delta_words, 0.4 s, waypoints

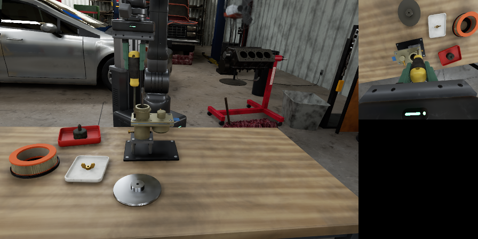R -121 140 719, 0 100 0, -100 0 -1, 31. Base. Camera 439, 3 39 92, 100 -7 0

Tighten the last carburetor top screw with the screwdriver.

R left 5 near 3 ccw 56 close 31 B500500500
